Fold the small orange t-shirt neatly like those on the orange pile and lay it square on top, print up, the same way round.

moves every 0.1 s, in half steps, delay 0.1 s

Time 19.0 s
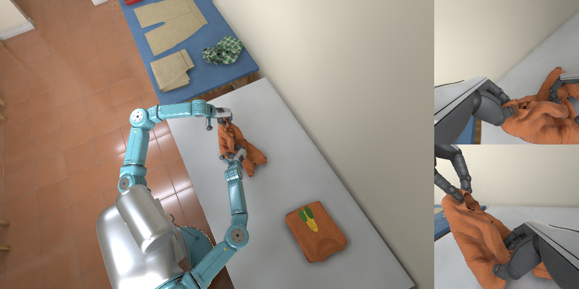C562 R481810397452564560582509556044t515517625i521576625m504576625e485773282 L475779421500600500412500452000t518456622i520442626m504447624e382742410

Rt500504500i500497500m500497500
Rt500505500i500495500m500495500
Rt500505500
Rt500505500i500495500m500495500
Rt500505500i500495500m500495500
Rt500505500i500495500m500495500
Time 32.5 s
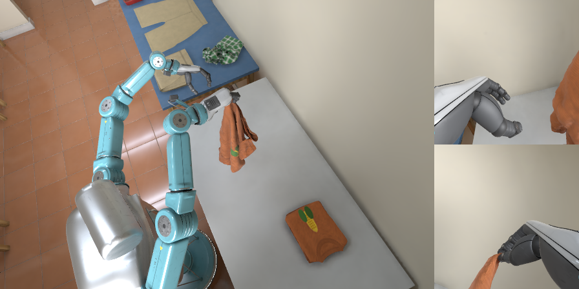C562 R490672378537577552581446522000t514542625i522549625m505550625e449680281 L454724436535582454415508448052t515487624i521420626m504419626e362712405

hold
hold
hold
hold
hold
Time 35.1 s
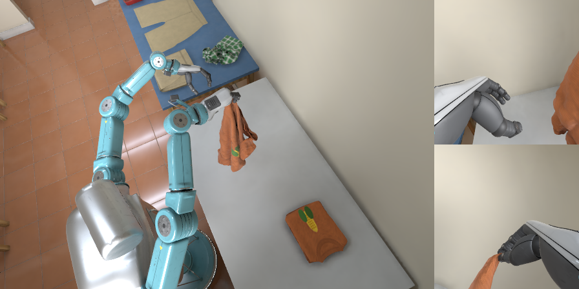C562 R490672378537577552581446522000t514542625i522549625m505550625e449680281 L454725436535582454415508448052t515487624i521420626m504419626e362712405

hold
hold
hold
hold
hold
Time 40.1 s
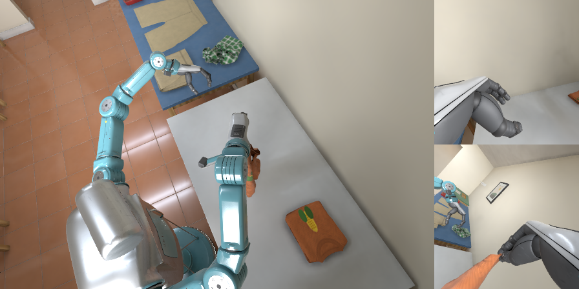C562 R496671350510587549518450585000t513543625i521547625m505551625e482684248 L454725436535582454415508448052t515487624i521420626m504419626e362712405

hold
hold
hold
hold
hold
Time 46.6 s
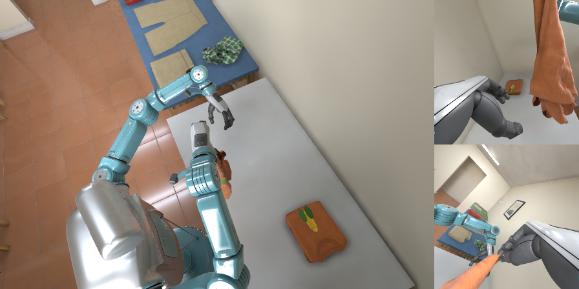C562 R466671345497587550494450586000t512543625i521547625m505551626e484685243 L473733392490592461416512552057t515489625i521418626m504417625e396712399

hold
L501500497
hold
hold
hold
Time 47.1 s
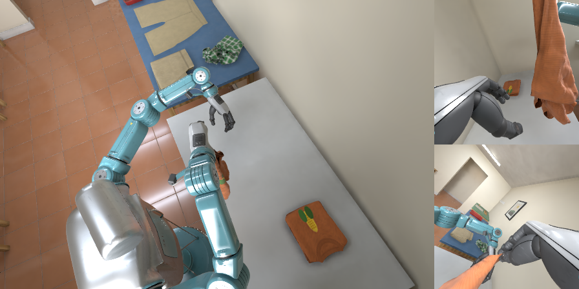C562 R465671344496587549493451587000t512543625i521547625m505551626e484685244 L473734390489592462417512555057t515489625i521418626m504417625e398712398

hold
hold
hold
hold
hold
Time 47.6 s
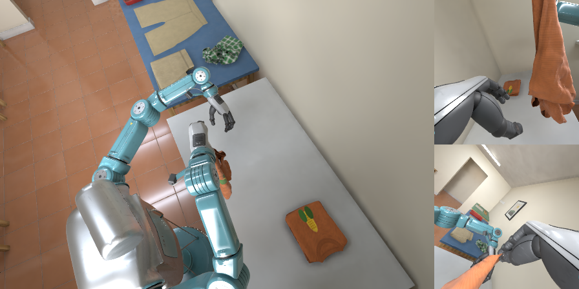C562 R465671344496587549493451587000t512543625i521547625m505551626e484685244 L473734390489592462417512555057t515489625i521418626m504417625e398712398

hold
hold
hold
hold
hold
hold
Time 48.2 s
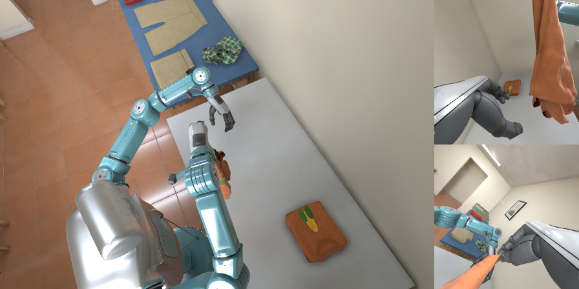C562 R465671344496587549493451587000t512543625i521547625m505551626e484685244 L473734390489592462417512555057t515489625i521418626m504417625e398712398

hold
hold
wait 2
L504500494500498500500
L509500485501496502500
L513500475500494504500e493492499
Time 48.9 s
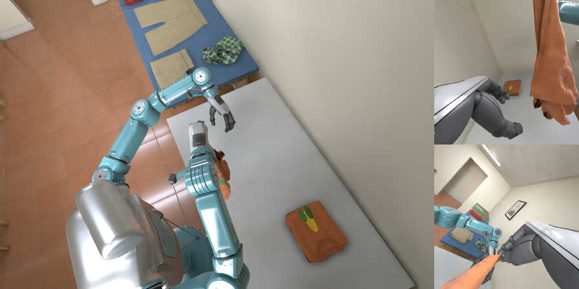C562 R465671344496587549493451587000t512543625i521547625m505551626e484685244 L474734390489592462417512554057t515489625i521418626m504417625e398712398

L514500467500492504500
L515500460500490504500
L514500458500492504500
L511500457500494504500
L510502458499496503500
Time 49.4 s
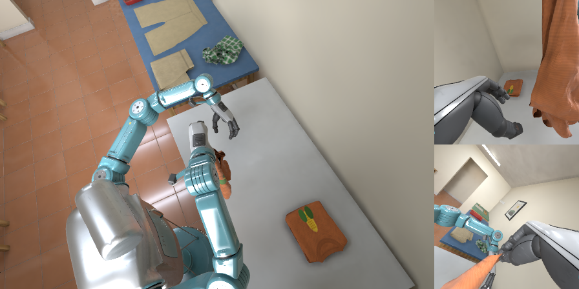C562 R465671344496587549493451587000t512543625i521547625m505551626e484685244 L477734380487591461413508548057t515489625i521418626m504417625e397711398

L503506457
L494512457
L487520457
L484524461e476504511
L486528465
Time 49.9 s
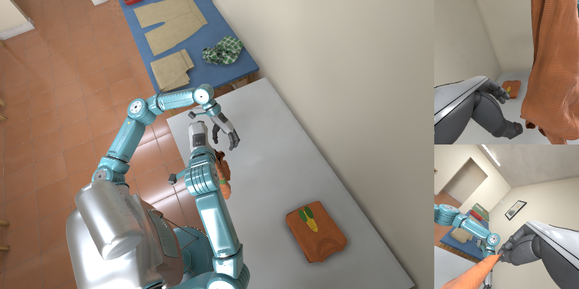C562 R465671344496587549493451587000t512543625i521547625m505551626e484685244 L476737369487591461412508547057t515489625i521418626m504417625e394713400

L489530470
L491534475
L492532482
L494526487
L497518493
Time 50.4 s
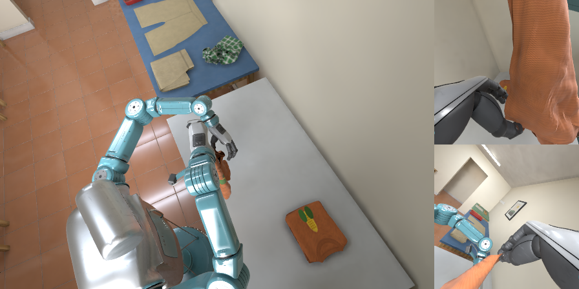C562 R465671344496587549493451587000t512543625i521547625m505551626e484685244 L474745362487591461412508547057t515489625i521418626m504417625e390715402

L498510496
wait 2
L501500502
Lt500497500i500502500m500503500
Lt500495500i500505500m500505500
Lm500505500
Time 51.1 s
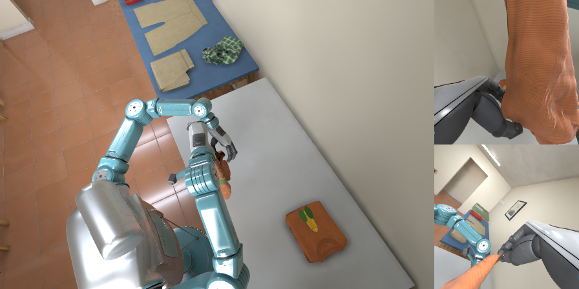C562 R465671344496587549493451587000t512543625i521547624m505551626e484685244 L473747361487591461412508547056t515489625i521418626m504418625e389716402

Lt500496500i500505500m500505500
Lt500496500i500506500m500505500
Lt500496500i500506500m500505500
Lt500496500i500506500m500505500
Lt500496500i500506500m500505500
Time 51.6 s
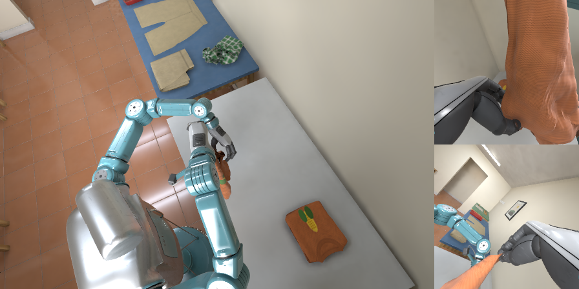C562 R465671344496587549493451587000t512543625i521547624m505551626e484685244 L473747361487591461412508547041t515482625i521427626m504426625e389716402

Lt500496500i500506500m500505500
Lt500495500i500506500m500505500
Lt500495500i500506500m500505500
Lt500495500i500506500m500506500
Lt500495500i500506500m500506500
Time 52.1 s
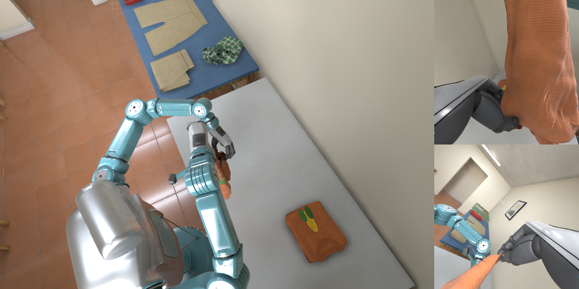C562 R465671344496587549493451587000t512543625i521547624m505551626e484685244 L473747361487591461412508547026t516476625i521436626m504433626e389716402

Lt500495500i500506500m500506500
Lt499495500i500507500m500506500
Lt499495500i500507500m500506500
Lt500494500i500507500m500506500
Lt500494500i500507499m500506500
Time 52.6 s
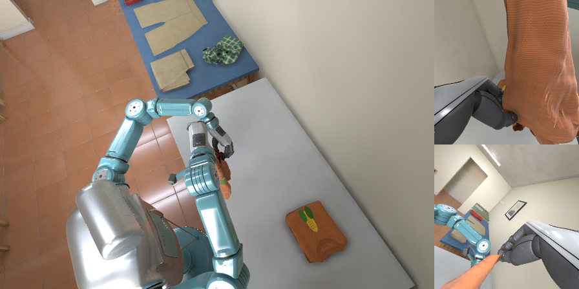C562 R465671344496587549493451587000t512543625i521547624m505551626e484685244 L473747361487591461412508547010t515469625i521445626m504443626e389716402

Lt500494500i500507498m500506500
Lt500494500m500506500
Lt500493499m500506499
Lt500495499i500503499m500502499
Lt502481493i498512495m501506497
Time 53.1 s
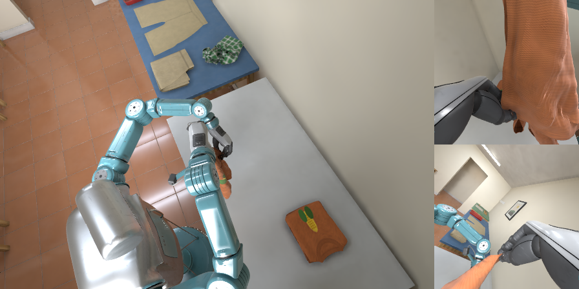C562 R465671344496587549493451587000t512543625i521547624m505551626e484685244 L473747361487591461412508547000t515464626i521450626m504451626e389716402

Lt504467485i497521490m501510494
Lt506458478i496528485m501513492
hold
Lt506459478
Lt506459478m501513493
Lm501513492
hold
Lt506458478
hold
R501500497502502499500 L501498502500498500500
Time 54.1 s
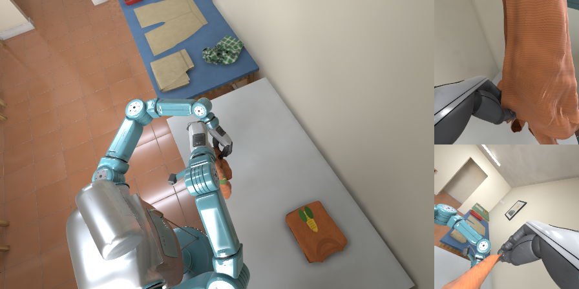C562 R465671344496587549493451587000t512543625i521547624m505551626e484685244 L473747361487591461412508547000t515463625i522451625m504453625e389716402

R504500494502504499500 L504494509499496498500
R507502486500508500500 L506488519498492496500
R512504479500514500500 L511480530498486495500
R517506475500518500500 L515472537499482492500
R524506470500522500500 L516466541498478490500
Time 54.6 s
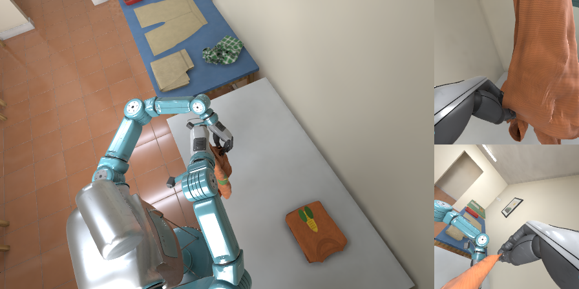C562 R467672341500587550500450587000t513543625i521547625m505551626e485684240 L476744366493591459409511540000t515462625i522451625m504453625e388716402

R526506466500524500500e499486454 L516460541498476490500
R530506464500524500500 L513456538500474491500
R532504464500524500500 L508456532502474490500
R537504466501524502500 L505456526504476489500e473478503
R541504468501522502500 L504454523506476489500e474472501
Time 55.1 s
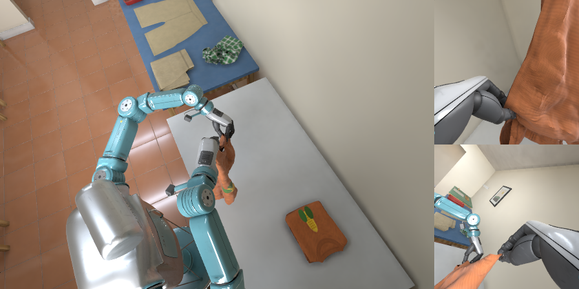C562 R476674332511586549519449584000t513543625i521548625m505551625e485682229 L480733376511591459404520518000t515462625i522451625m504453625e383713403

R548504470502522504500 L500450520507476490500
R552504470504522505500 L499450518507476490500
R556502473504522505500 L500450515506476489500
R559504475504522505500 L499448513506476489500
R561504479504520505500 L498448510506476489500
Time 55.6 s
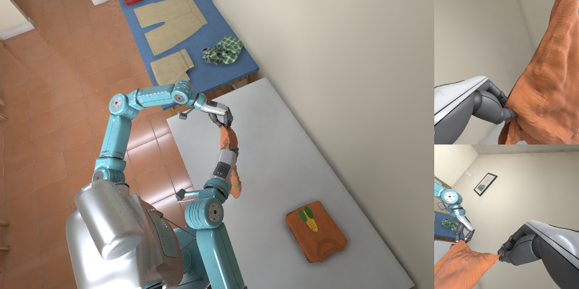C562 R489675324518585549537448577000t513543625i521548625m505551625e486683221 L481720381528591469404529498000t515462625i522450625m504453625e376707403

R560504482504520505500 L499450507506476489500
R559502484503518503500 L499454503507478490500
R556502488503518501500 L499456498507478490500e487468491
R559504489503516501500 L499456492507480490500e491466489
R560504488502516499500 L498454486507480492500e498472490
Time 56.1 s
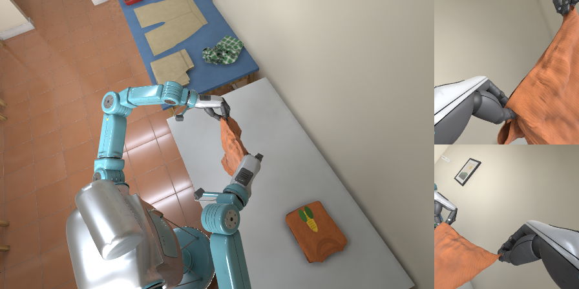C562 R505676320523584549551447568000t513543625i522548625m505550625e487686217 L481707382542589481410538481000t515462625i522450625m504453625e372700402

R563502489504516498500 L498454481507480492500e500472489
R563502493504514498500 L499454478509480491500
R565504497501514497500 L499456474510480493500
R564504502501514497500 L498460472508480494500
R563504504503514497500 L499464470508480494500
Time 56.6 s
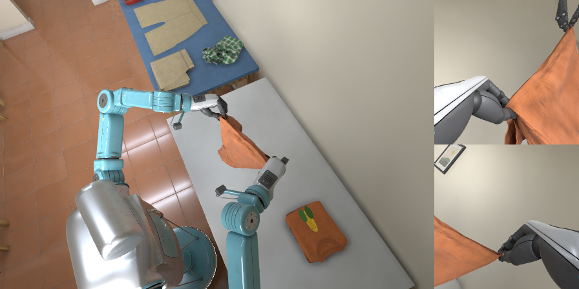C562 R523676318531583547559445559000t513543625i522548625m505550625e488688218 L481695377550586497418547468000t515462625i522450625m504453625e373692399

R559504508503512497500 L500468465508482494500
R556506516501512497500 L500472465508482494500
R554506522500514496500 L501478462509482496500
R550506528502514495500 L502482460509480496500
R548508529501512493500 L504484454510480498500
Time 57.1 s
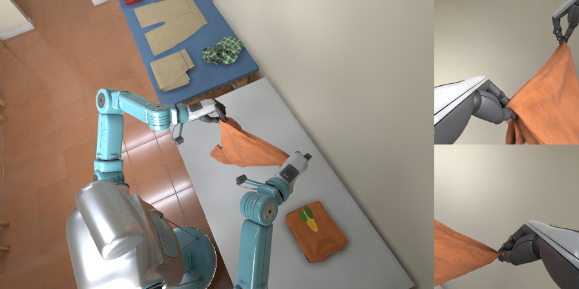C562 R538678322538581544563443552000t514543625i522549625m505550625e489689225 L481687369554583512426553458000t515462625i522450625m504453625e377683393

R550510528499512494500 L506484445510482498500e533452452
R551512530499512492500 L509486439511482500500
R550512532500512491500 L510488434511480500500
R550512532500510491500 L509492432511482500500
R545512528499510492500 L508494435511484500500
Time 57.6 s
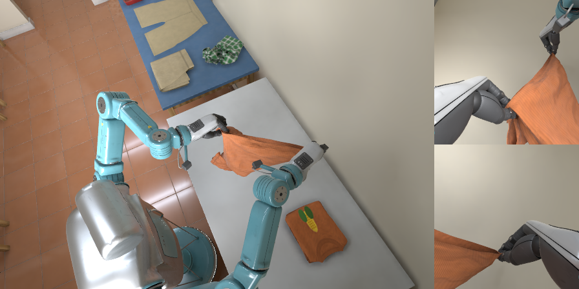C562 R552680330547579539565439545000t514543625i522549625m505550625e488689237 L483684354551581530435559451000t515462625i522450625m504453625e388671380

R538510525499510492500 L507496444509486500500e536468433
R526506519500506491500 L506498455505490502500
R517506514499504494500 L504498470503492503500
L502500486503496501500
hold
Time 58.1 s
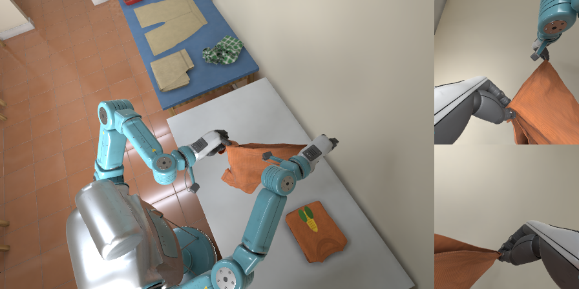C562 R560683335554576535564436542000t514543625i522549625m505549625e486691248 L484683342547579540440561449000t515462625i522450626m504453625e396664365

hold
hold
hold
hold
hold
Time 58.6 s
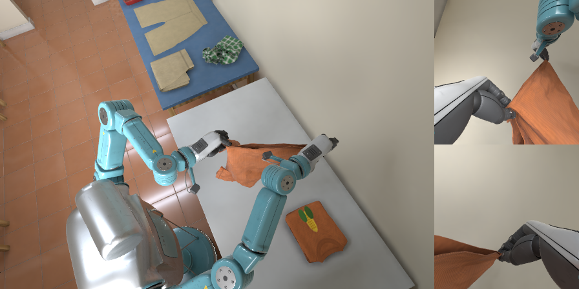C562 R560683335554576535564435542000t514543625i522549625m505549625e486691249 L484683342547579540440562449000t515462625i522450626m504453625e396664364

hold
hold
hold
hold
hold
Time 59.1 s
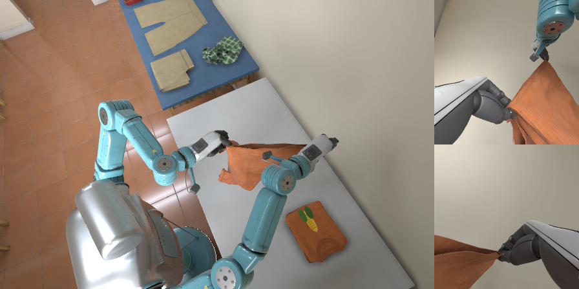C562 R560683335554576535564435542000t514543625i522549625m505549625e486691249 L484683342547579540440562449000t515462625i522450626m504453625e396664364

hold
hold
hold
hold
hold
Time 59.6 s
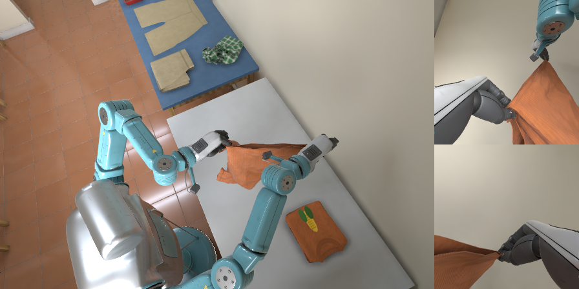C562 R560683335554576535564435542000t514543625i522549625m505549625e486691249 L484683342547579540440562449000t515462625i522450626m504453625e396664364

hold
hold
hold
hold
hold
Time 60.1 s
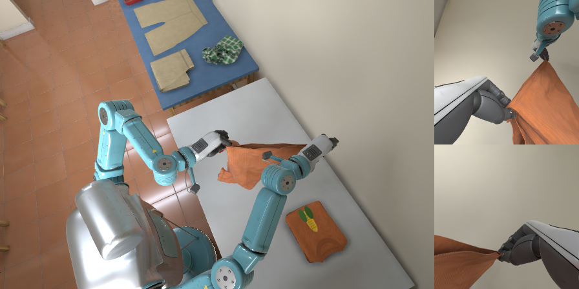C562 R560683335554576535564435542000t514543625i522549625m505549625e486691249 L484683342547579540440562449000t515462625i522450626m504453625e396664364

hold
hold
hold
hold
hold
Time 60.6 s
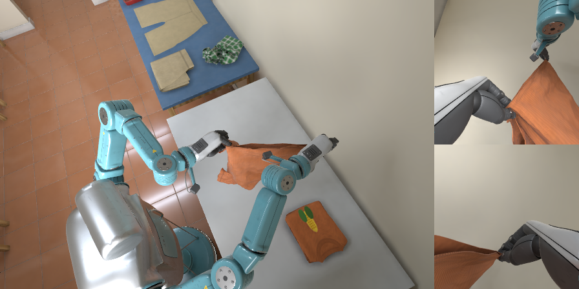C562 R560683335554576535564435542000t514543625i522549625m505549625e486691249 L484683342547579540440562449000t515462625i522450626m504453625e396664364

hold
hold
hold
hold
hold
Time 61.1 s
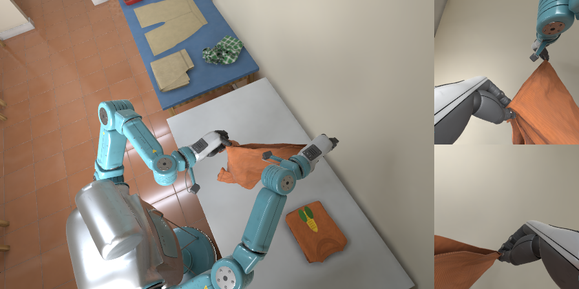C562 R560683335554576535564435542000t514543625i522549625m505549625e486691249 L484683342547579540440562449000t515462625i522450626m504453625e396664364

hold
hold
L499498503
R493498494501500502500 L497498512497504499500
R483494488502498504500 L495500527496508500500
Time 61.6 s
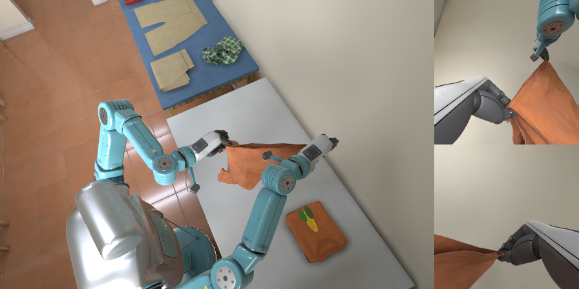C562 R560683335554576535564435542000t514543625i522549625m505549625e486691249 L484683343547579540440562449000t515462625i522450626m504453625e396664364

R471490480502494505500 L492502545493510499500
R462488473501492508500 L492504559490514498500
R452488467502490510500 L490506570489518500500
R447486465502488510500 L488510576487520501500e445544573
R445486466500488511500 L489512573487522501500e446548566
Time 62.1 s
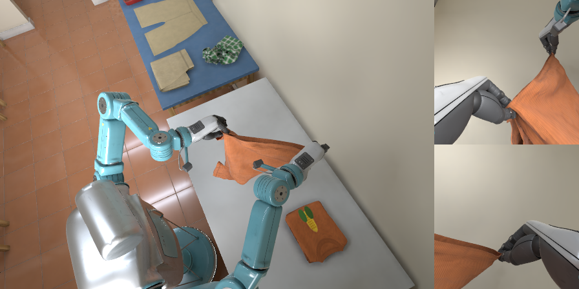C562 R550680328547579540565438545000t514543625i522549625m505550625e488690238 L482684357551581527434558452000t515462625i522450626m504453625e389671379

R443488467500486509500 L492514565487522501500e453550556
R444490468499486507500 L495516557490522502500
R444492468499486507500 L497518547490522502500
R442492474498486505500 L497522543488522503500
R438494480498486505500e495492465 L498528540489520505500
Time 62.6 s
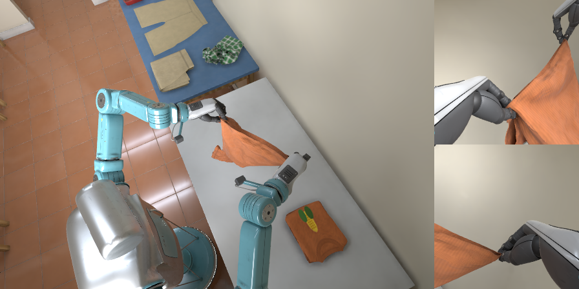C562 R534677320536581545562443553000t513543625i522548625m505550625e489689224 L481689371553584508424552461000t515462625i522450626m504453625e377683393

R433494489498486505500e492488473 L499536538490520507500
R430496496497486503500 L500542535491522509500
R428496502497484503500 L501546532491522509500
R428496506497484503500 L502548528491522509500
R429496508496484502500 L503550521491522509500
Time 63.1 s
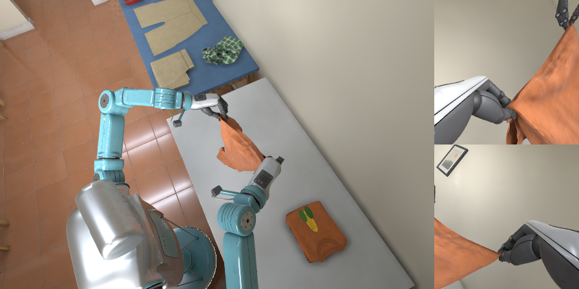C562 R516676318528583548556446562000t513543625i521548625m505550625e488687217 L481699380547588490414543473000t515462625i522450626m504453625e372694400

R431496512496484502500 L503552516493522508500e496526511
R433496513498482501500 L502552510493522510500
R434496515497480499500 L502552504492524510500
R435496516497478497500 L501554497492526510500
R433496522496478495500 L501556493494528511500
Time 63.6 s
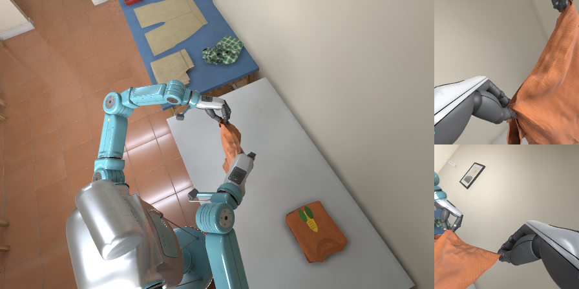C562 R497675322520585549545447572000t513543625i521548625m505550625e487685218 L481713382536590474407534489000t515462625i522450626m504453625e373702402

R433496526496476495500 L501558488494528511500
R434496530493474494500 L501558482493528514500
R438496533494474496500 L500558480493528514500
R443496535496474495500 L499556478492528512500
R453496537498476496500 L496554476494528511500e526518499
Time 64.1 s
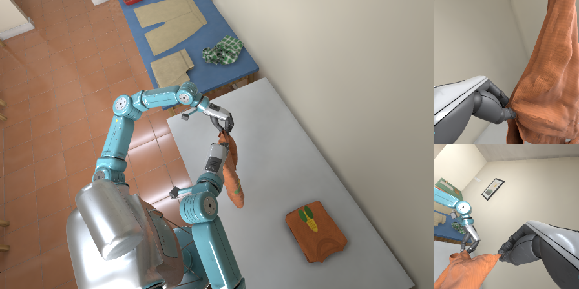C562 R480674329513586549526450583000t513543625i521547625m505551626e485682225 L480729378517591462403523512000t515462625i522450626m504453625e379709404

R458494539499476498500 L493550470497528512500
R463492539500474500500 L488546464497526512500
R467492539500474500500 L483546457499526513500
R473492537500478500500 L478538457502526510500
R477492532501482502500 L479532459502522510500
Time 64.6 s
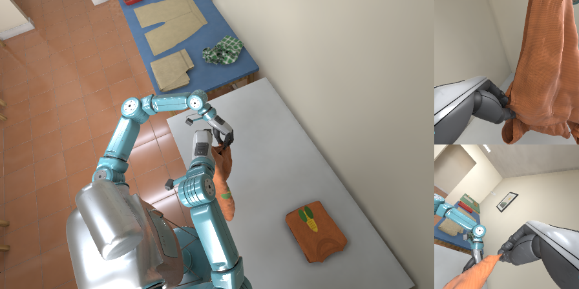C562 R469673340503587549505450587000t512544624i521547624m505552626e485683236 L476742368496591458407513535000t515461625i522450625m504453625e386714403

R482494523503486501500 L482522466501516508500
R490496516502490499500 L487516475502512505500
R495498509500494500500 L494508487
L498502496
hold
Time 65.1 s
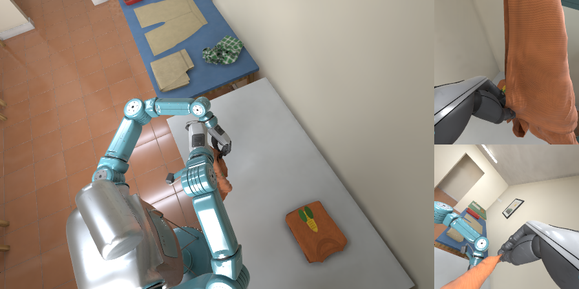C562 R465671345498587550497450587000t512544624i521547624m505552626e484684243 L472746362487591461412508546000t514461625i522450625m504453625e388716402

hold
hold
hold
hold
hold
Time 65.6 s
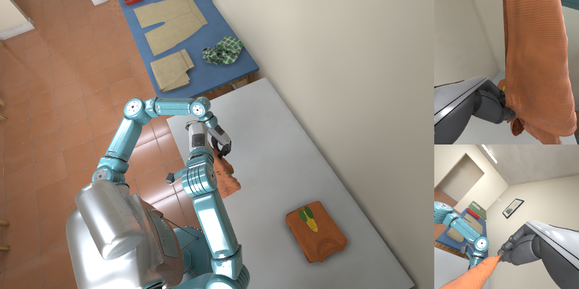C562 R465671345498587550497450587000t512544624i521547624m505552626e484684243 L472746362487591460411508546000t514461625i522450625m504453625e388716402

hold
hold
hold
hold
hold
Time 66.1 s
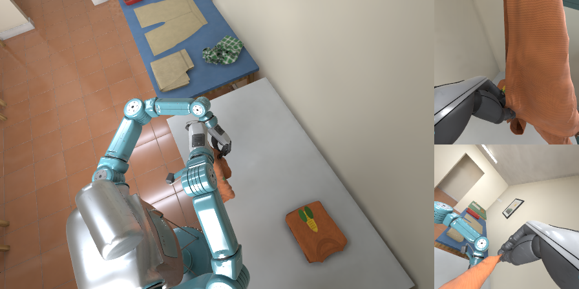C562 R465671345498587550497450587000t512544624i521547624m505552626e484684243 L472746362488591460411508546000t514461625i522450625m504453625e388716402

hold
hold
hold
hold
hold
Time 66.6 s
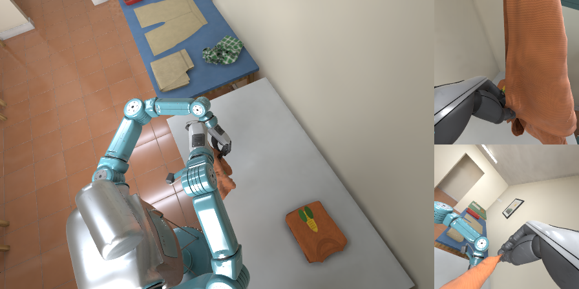C562 R465671345498587550497450587000t512544624i521547624m505552626e484684243 L472746362488591460411508546000t514461625i522450625m504453625e388716402

hold
hold
hold
hold
hold
